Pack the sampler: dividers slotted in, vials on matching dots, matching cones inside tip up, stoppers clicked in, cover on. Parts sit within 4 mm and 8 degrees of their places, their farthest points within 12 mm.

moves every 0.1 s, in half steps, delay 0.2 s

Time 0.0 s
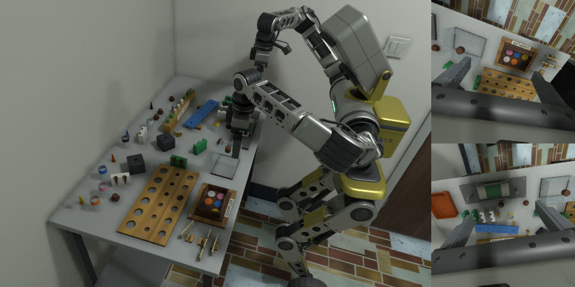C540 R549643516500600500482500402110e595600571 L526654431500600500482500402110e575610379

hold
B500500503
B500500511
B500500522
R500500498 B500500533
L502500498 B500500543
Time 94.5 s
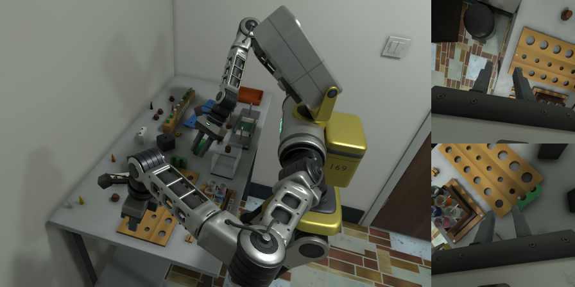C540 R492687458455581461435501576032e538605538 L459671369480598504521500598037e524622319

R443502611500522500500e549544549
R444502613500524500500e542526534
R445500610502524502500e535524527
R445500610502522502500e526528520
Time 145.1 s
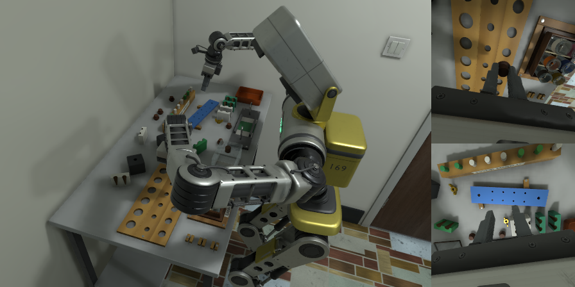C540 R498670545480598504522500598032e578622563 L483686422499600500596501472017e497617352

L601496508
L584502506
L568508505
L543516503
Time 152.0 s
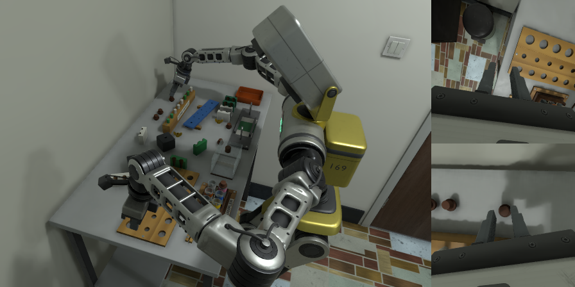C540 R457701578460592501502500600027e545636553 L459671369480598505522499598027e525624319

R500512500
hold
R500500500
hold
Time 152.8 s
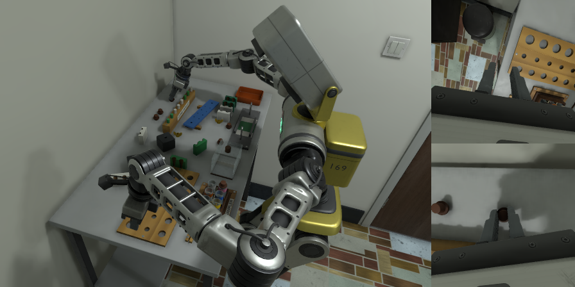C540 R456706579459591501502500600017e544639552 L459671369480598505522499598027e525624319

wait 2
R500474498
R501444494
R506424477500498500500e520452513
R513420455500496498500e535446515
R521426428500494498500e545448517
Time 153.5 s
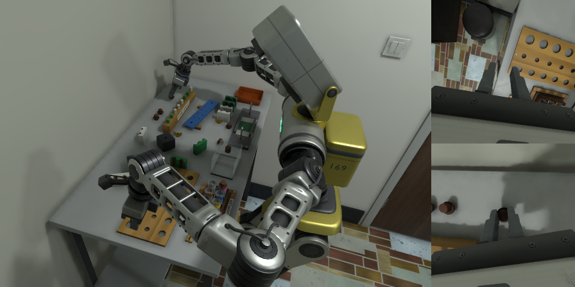C540 R456700578459591501502500600017e545636553 L459671369480598505522499598027e525624319

R527440402500494500500e547454517
R532460387500496500500e538462512
R533476381498496498500
R533490379498494498500
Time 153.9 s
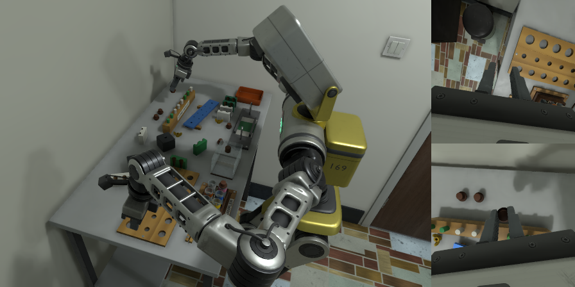C540 R460685563459591500498499600017e554625557 L460671369480598505522499598027e525624319

R533496379500494500500
R533500379500494500500
R533500379498494498500e486474486
R532500377498494498500e477472482
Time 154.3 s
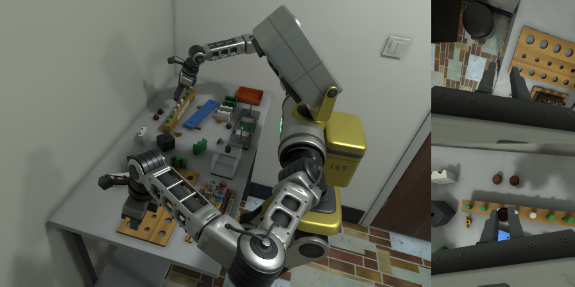C540 R467681537459591499495499600017e559620558 L459671369480598505522499598027e525624319

R532500377e470476479
R533500379500496500500e461476472 L500500500
R533500379500494500500e453474463
R533502379498494500500e448472454
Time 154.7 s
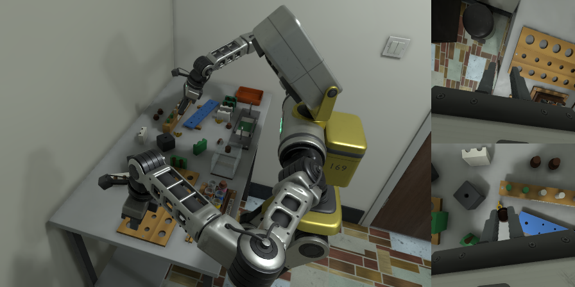C540 R475681511459591497491500600017e554615554 L459671369480598505522499598027e525624319

R533502379498496500500
R533500379500496500500
R533500379500494498500
R533500379498494498500e442476416
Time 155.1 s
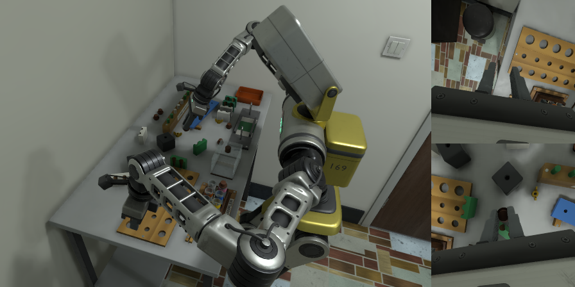C540 R482681484459591495487500599017e543609544 L459671369480598505522499598027e525624319

R533500381498496500500
R533498381500496500500
R533500379500494500500
R533500379498494500500e464492390
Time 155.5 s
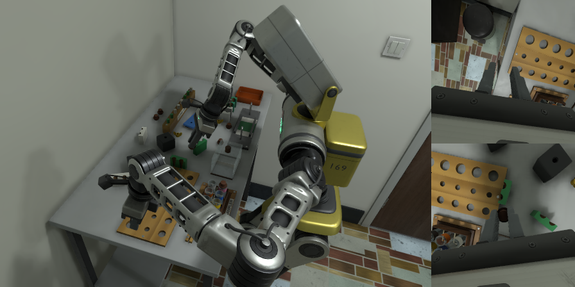C540 R489681458459591494484500599017e530604526 L459671369480598505522499598027e525624319

R533500381498494500500e474494389
R532500385
R529502392500496500500
R524510411500496500500
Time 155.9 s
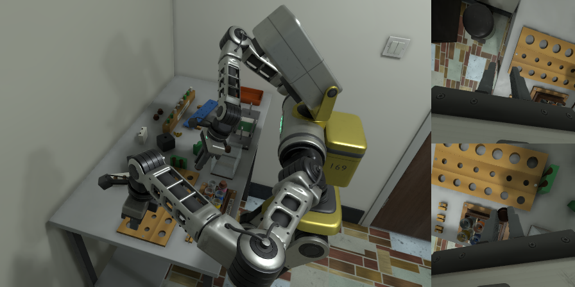C540 R496681432460591492480500598017e521602502 L459671369480598505522499598027e525624319

R519518432498496500500
R511524458
R505526481500498500500
R501516494
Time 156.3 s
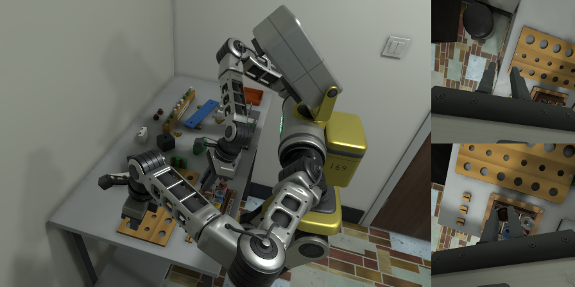C540 R502683412460591491477500597017e519605483 L459671369480598505522499598027e525624319

hold
hold
hold
R500508502
R500516502
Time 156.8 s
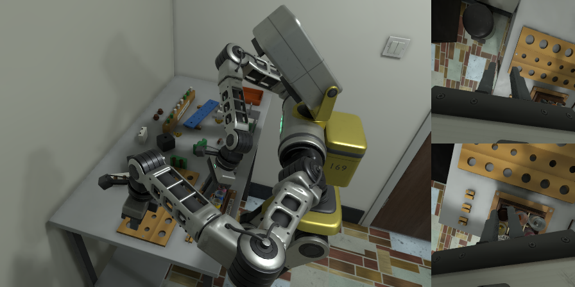C540 R503687409460591491477500597017e519607480 L459671369480598505522499598027e525624319

R500520500
R500520500
R500520500
R502524502
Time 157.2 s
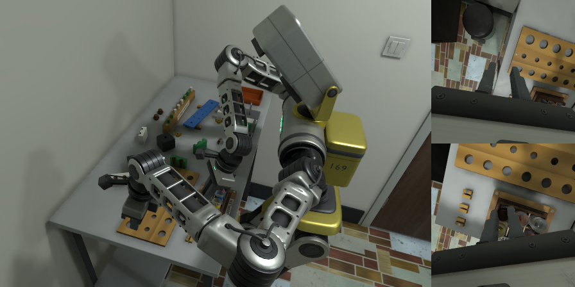C540 R503690409460591491477500597017e518608479 L459671369480598505522499598027e525624319

R502532502
R502540502
R502544502
R505546503501498494500
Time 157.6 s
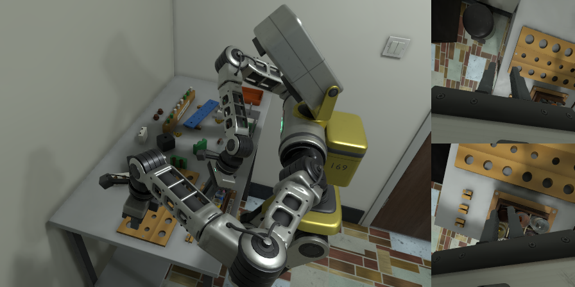C540 R503691409458590490477500597017e518609479 L460670369479598505522499598027e525624319

R505546503
hold
hold
R502520502501500494500e501502496
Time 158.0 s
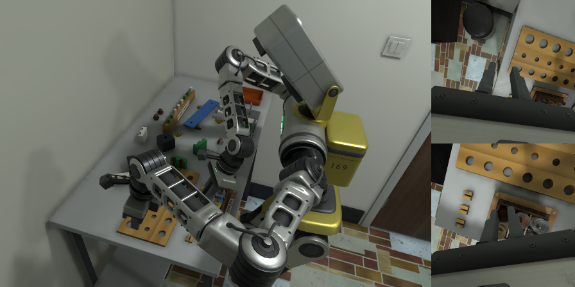C540 R502691409457590489476500597017e518609478 L460671369479598505522499598027e525624319

R500500502501500496500e504492501
R500494502
R502494502501500496500
R502498502
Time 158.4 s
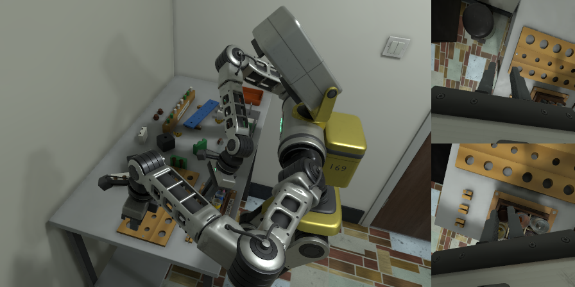C540 R503691409458590490476500597017e519608479 L459671369480598505522499598027e525625319

R500504500502500498500
hold
hold
hold
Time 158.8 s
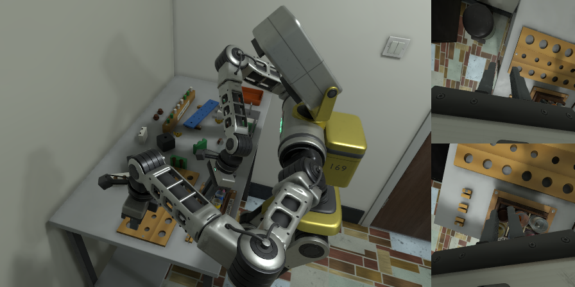C540 R503691409460591491476500597017e518608479 L459671369480598505522499598027e525624319

R500500500500500500510
hold
hold
hold
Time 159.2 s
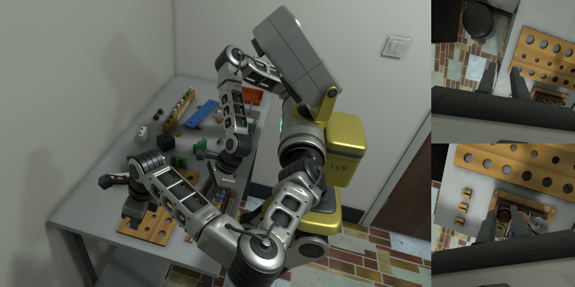C540 R503691409460591491476500597027e518608479 L459671369480598505522499598027e525624319

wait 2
R496476511
R490456526500500498500
R477464557499500496500
R461486585501500496500 L500500500
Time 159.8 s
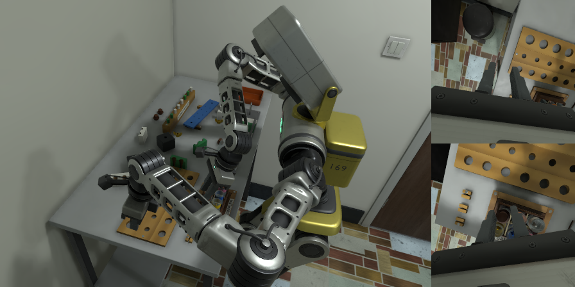C540 R502687411460591491476500597027e519607480 L459671369480598505522499598027e525624319

R452500603501500496500
R451504609501500496500
R454506613501500496500
R454506613501500494500e526508597
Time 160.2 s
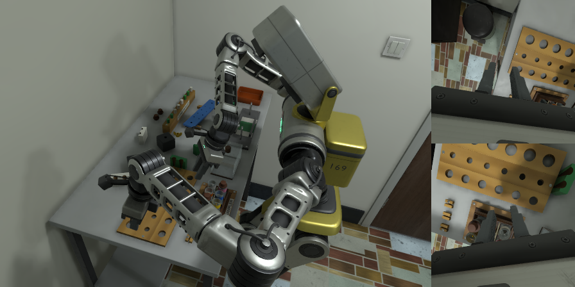C540 R494684430463593491476500597027e519605498 L459671369480598505522499598027e525624319

R452504613
R449502612501500496500
R451504611503500495500
R451506611503500495500
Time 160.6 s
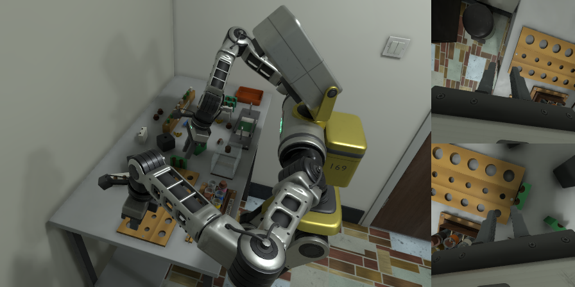C540 R483685455467594491476501597027e525607520 L459671369480598505522499598027e525624319

R451506611501500496500
R450504614501500496500
R452504613503500495500
R451504611503500495500e521518529
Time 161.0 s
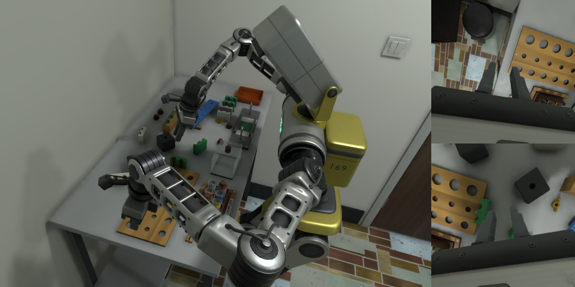C540 R473686479470595492476501597027e532613536 L460671369480598505522499598027e525624319

R451504611501500496500e513518520
R451504611501500496500
R452504613501500496500
R451504611503500495500
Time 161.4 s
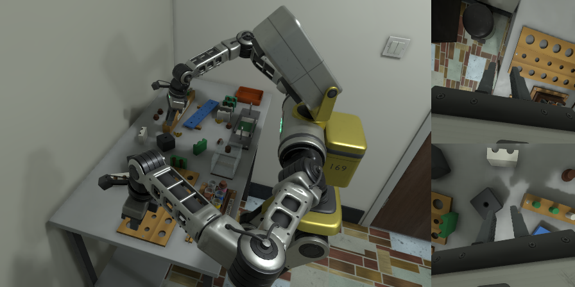C540 R462687504474596493476501597027e537618543 L460671369480598505522499598027e525625319

R452508605503500495500
R457516594501500496500
R466526577502500498500
R475534557502500498500
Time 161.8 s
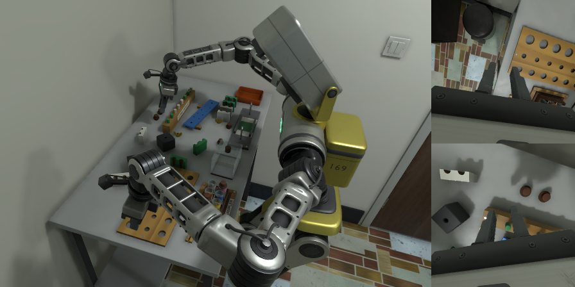C540 R452689527478597494477501597027e535624543 L459671369480598505522499598027e525625319

R485536533
R492532513502500500500
R497518505
hold
